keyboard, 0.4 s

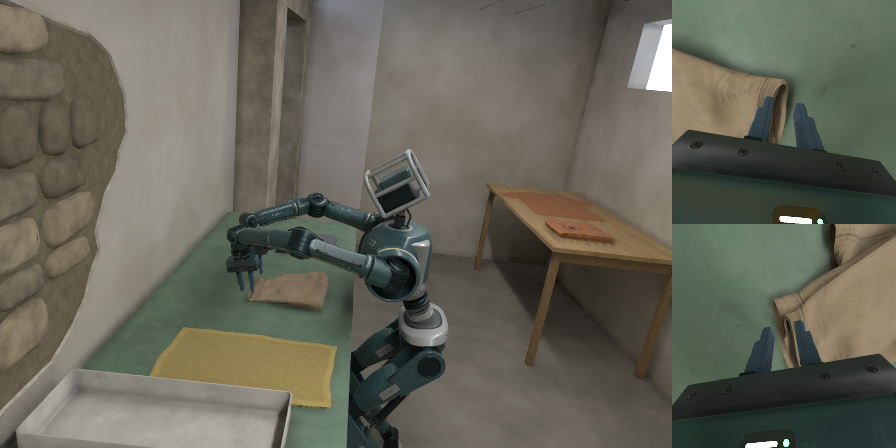R -236 814 1791, 20 98 -7, 98 -20 -5, 28. L -247 814 1645, 20 98 3, -98 20 7, 27. Base. Camera 866, 3 31 95, 100 -10 0

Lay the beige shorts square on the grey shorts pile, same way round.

R> d4 r28 w7 j5 L> d3 r28 i1 j5
